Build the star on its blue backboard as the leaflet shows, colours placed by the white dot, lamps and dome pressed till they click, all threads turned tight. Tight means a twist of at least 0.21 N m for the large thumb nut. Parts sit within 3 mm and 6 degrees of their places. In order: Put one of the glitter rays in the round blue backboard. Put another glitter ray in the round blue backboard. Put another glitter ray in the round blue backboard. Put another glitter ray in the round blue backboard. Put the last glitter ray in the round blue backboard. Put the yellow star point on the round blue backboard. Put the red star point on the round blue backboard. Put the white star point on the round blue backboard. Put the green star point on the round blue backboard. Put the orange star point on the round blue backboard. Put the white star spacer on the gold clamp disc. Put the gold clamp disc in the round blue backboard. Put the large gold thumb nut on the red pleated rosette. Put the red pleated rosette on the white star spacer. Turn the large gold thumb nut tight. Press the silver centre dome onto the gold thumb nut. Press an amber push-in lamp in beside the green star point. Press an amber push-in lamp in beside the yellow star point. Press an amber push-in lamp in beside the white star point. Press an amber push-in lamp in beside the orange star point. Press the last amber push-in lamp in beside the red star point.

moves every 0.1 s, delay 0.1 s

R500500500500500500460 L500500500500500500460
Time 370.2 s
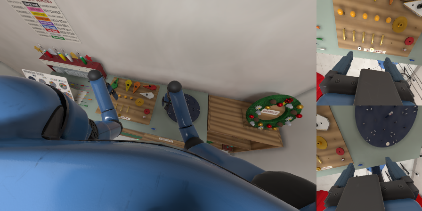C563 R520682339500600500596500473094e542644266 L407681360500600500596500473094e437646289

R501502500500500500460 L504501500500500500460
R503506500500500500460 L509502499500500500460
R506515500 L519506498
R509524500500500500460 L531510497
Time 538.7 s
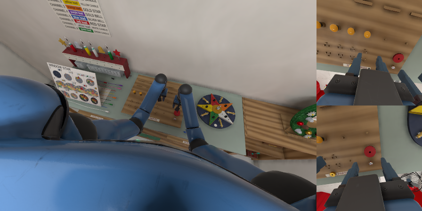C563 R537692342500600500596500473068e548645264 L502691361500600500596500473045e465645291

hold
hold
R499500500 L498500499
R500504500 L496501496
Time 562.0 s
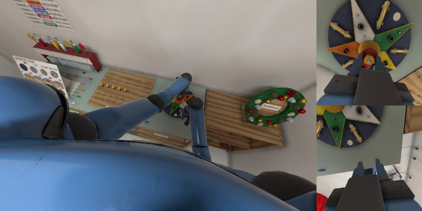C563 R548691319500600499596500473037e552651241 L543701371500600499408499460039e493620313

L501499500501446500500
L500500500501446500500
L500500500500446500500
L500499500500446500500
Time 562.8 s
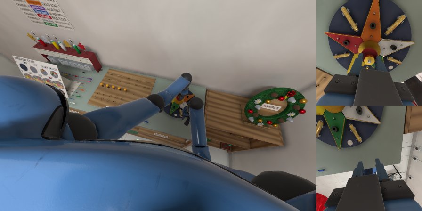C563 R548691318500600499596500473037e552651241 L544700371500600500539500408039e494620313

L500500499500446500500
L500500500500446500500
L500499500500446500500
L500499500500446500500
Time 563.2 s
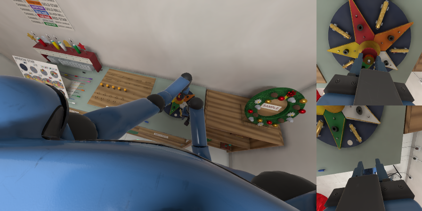C563 R548691319500600499596500473037e552651241 L544700371500600500597500477039e494620313

L500500500500446500500
L500500500501446500500
L500500499501446500500
L500500499500446500500
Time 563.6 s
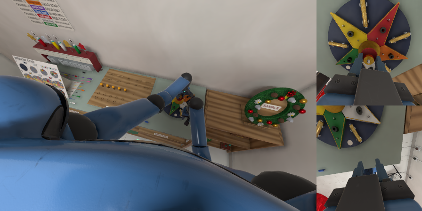C563 R548691318500600499596500473037e552651241 L544700371500600500588500547039e493620313

L500499500500446500500
L500499501500446500500
L500500500500446500500
L500499500500446500500
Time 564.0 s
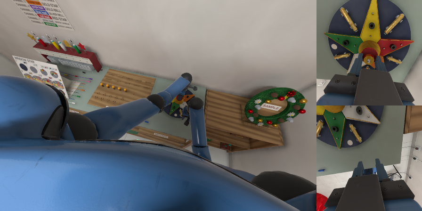C563 R548691319500600499596500473037e552651241 L544700371500600500515500599039e494620313

L500499499500446500500
L499500500501446500500
L499500500500458500500
L500499500500480500500
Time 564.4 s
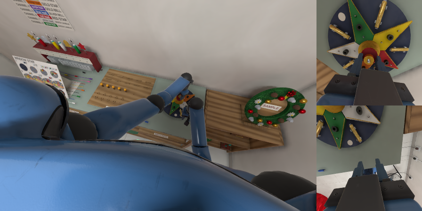C563 R548691319500600499596500473037e552651241 L544700371500600500448500585039e493620312

L501499500
hold
L500500500500500500461
hold
hold
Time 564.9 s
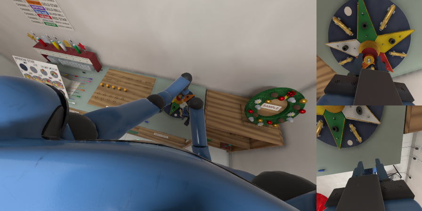C563 R548691319500600499596500473037e552651241 L544700371500600500439500579039e493620313

hold
hold
hold
L500500500500513500500
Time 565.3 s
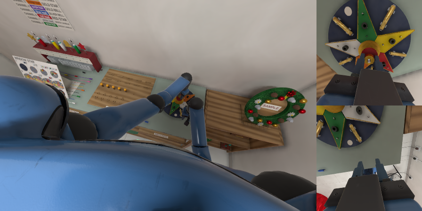C563 R548691319500600499596500473037e552651241 L544700371500600500439500579029e493620313

L500500500500535500500
L500500500500549500500
L500500500500553500500
L500500500500554500500
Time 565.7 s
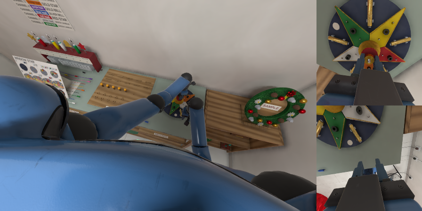C563 R548691319500600499596500473037e552651241 L544700371500600500490500599028e494620313

L499500500500555500500
L499500500500555500500
L500500500499554500500
L500500500499554500500
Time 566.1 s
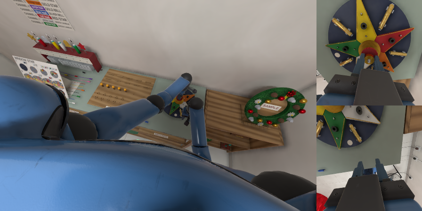C563 R548691319500600499596500473037e552651241 L544700371500600500567500574028e493621312

L500500501500554500500
L500500501500554500500
L500500501500554500500
L500500501500554500500
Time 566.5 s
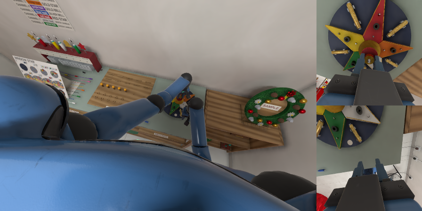C563 R548691319500600499596500473037e552651241 L544700371500600500600500501028e494620313

L500500501500554500500
L500500501500554500500
L500500501500554500500
L500500501500555500500
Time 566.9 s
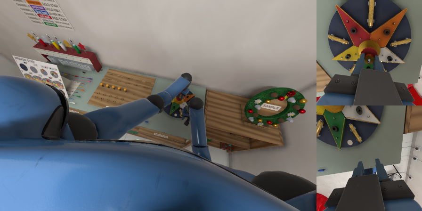C563 R548691319500600499596500473037e552651241 L544700371500600500568500427028e493620313

L500500501500555500500
L501500500500554500500
L501500500500554500500
L501500500499554500500
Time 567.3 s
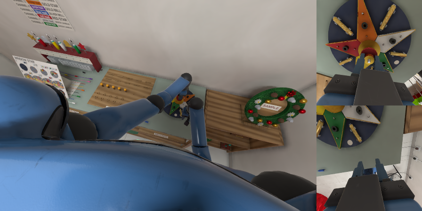C563 R548691319500600499596500473037e552651241 L544700371500600500492500400028e493621312

L500500500499554500500
L500500500500554500500
L500500500500554500500
L500500500500555500500
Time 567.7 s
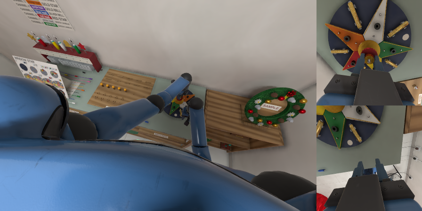C563 R548691319500600499596500473037e552651241 L544700371500600500421500438028e493620312

L500500500500555500500
L500500500500554501500
L500500500500554500500
L500500500500542500500
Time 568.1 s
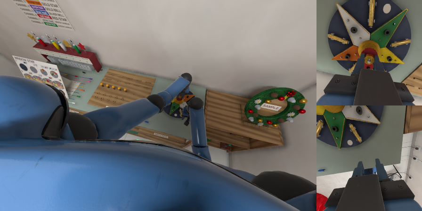C563 R548691319500600499596500473037e552651241 L544701371500600500404500527028e493620313

L500500500500520501500
hold
hold
L500500500500500500510
hold
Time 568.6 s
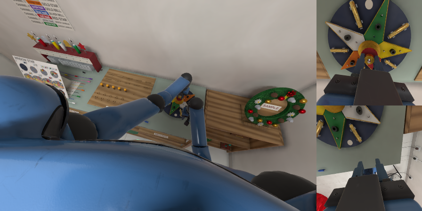C563 R548691319500600499596500473037e552651241 L544701371500600500410500544028e494620313

hold
hold
hold
hold
L500500499500496500500
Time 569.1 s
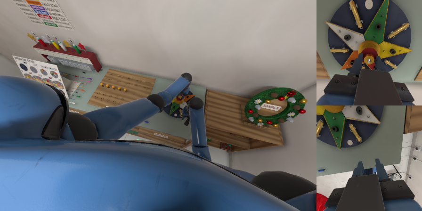C563 R548691319500600499596500473037e552651241 L544701371500600500410500544038e494620313

L500499499500477500500
L500499500500456500500
L500500500500448500500
L499500500500446500500
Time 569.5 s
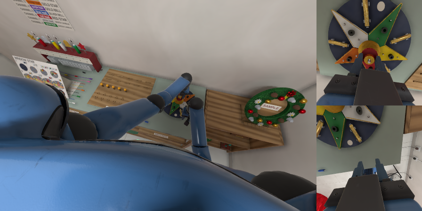C563 R548691319500600499596500473037e552651241 L544700371500600500400500500038e494620313

L499500500500446500500
L500500500500446501500
L500499499500446501500
L500499499501446500500
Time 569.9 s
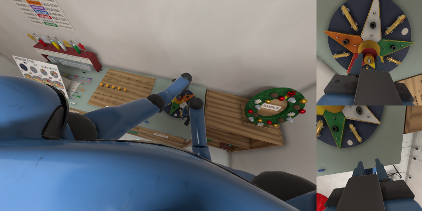C563 R548691319500600499596500473037e552651241 L544701371500600500425499434038e494620313

L500500500501446500500
L500500500500446500500
L500499500500446500500
L500500500500445500500
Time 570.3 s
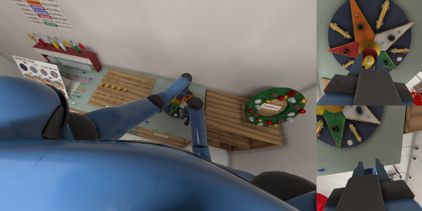C563 R548691319500600499596500473037e552651241 L544701371500600500498500400038e494620313

L500500500500445500500
L500499500500446500500
L500500500500446500500
L500500500500446500500
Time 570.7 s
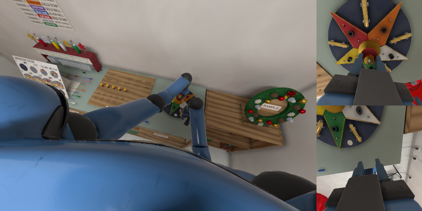C563 R548691318500600499596500473037e552651241 L544701371500600500573500432038e494620313

L500500499500446500500
L500499500501446500500
L500500500501446500500
L500500499500446500500
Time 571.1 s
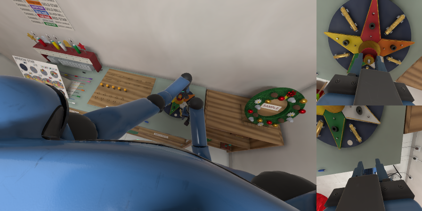C563 R548691318500600499596500473037e552651241 L544701371500600500600500508038e494620313

L500500499500446500500
L500499500500446500500
L500499500500446500500
L500500500500445500500
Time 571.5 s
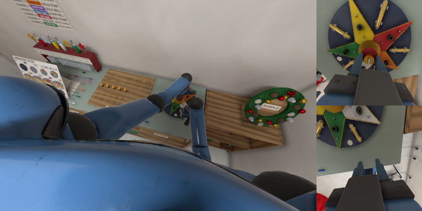C563 R548691319500600499596500473037e552651241 L544701371500600500562500579038e494620313

L500500500500446500500
L500499500501446500500
L500499500501446500500
L499500499500450500500
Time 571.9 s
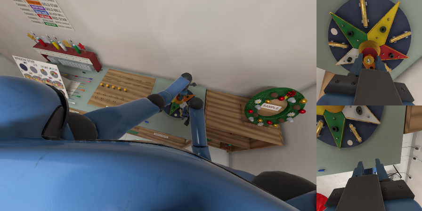C563 R548691318500600499596500473037e552651241 L544700371500600500483500599038e494620313

L500500500500469500500
L500500500500489500500
hold
L500500500500500500462
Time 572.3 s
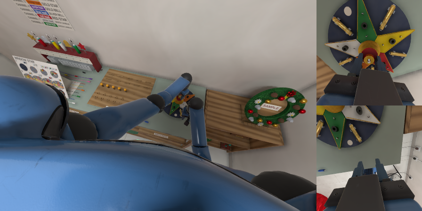C563 R548691319500600499596500473037e552651241 L544701371500600500439500579038e494620313

hold
hold
hold
L499500500500504500500
